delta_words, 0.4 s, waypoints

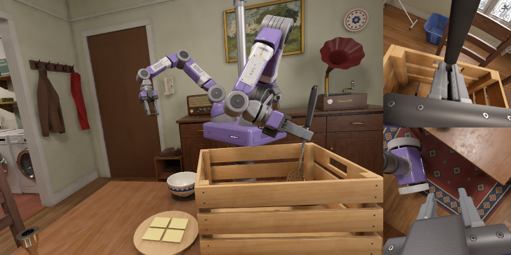R -224 85 1081, 20 93 -31, -85 0 -53, 40. L 322 151 560, 86 48 -17, -11 -15 -98, 8. Camera 418, -2 17 99, 100 9 0

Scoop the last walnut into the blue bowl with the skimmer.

R right 0 L down 11 tipaway 0 close 8
